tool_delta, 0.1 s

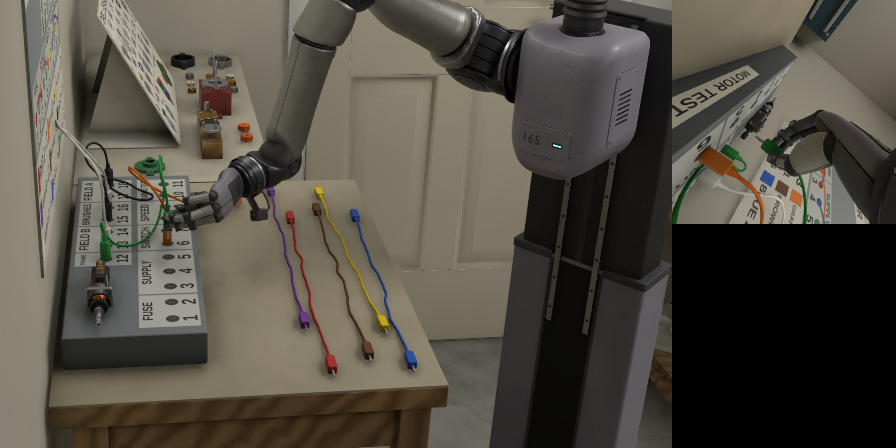R -208 704 1499, -96 25 -15, 14 -5 -99, 8, tips 12 29 104, 19 50 105, 5 50 106, -8 36 47. Base. Camera 1700, 2 42 91, 100 -5 0

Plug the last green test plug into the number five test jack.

R507499502500500500492t501512496i499493498m500494497r500500500 B500500500
